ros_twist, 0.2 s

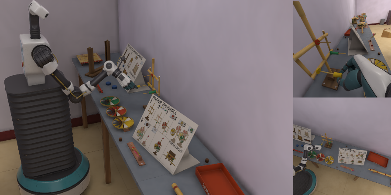R 579 -346 952, 71 -5 -71, -7 -100 0, 3, tips 15 34 124, 16 58 125, 7 45 66, -10 42 59, -21 41 53. Base. Camera -164 -2173 1917, 36 81 -47, 91 -41 1

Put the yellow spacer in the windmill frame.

twist: {linear: {x: 0.014, y: 0.000, z: -0.002}, angular: {x: 0.00, y: 0.00, z: 0.00}}
gripper: {position: 0.000}
thumb: {thumb_x: 0.000, thumb_y: 0.000, thumb_z: 0.000}
index: {index_x: 0.000, index_y: 0.000, index_z: 0.000}
middle: {middle_x: 0.000, middle_y: 0.000, middle_z: 0.000}
ring: {ring_x: 0.000, ring_y: 0.000, ring_z: 0.000}
little: {little_x: 0.000, little_y: 0.000, little_z: 0.000}
cmd_vel: {linear: {x: 0.000, y: 0.000}, angular: {z: 0.00}}
